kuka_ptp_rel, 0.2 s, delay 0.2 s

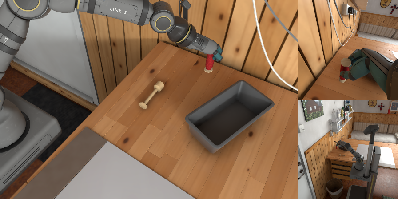R joints 6 47 -47 76 28 22 59, 563 -400 992, 59 -6 -81, -10 -99 0, 21, tips 12 21 104, 18 55 105, 3 54 105. Torso joints 527. Camera -72 -578 1532, 54 34 -77, 53 -85 0

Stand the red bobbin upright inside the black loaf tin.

PTP_REL {A1 2.42, A2 -0.09, A3 -2.12, A4 -0.86, A5 -0.08, A6 1.92, A7 1.25}
GRIP(6.0)
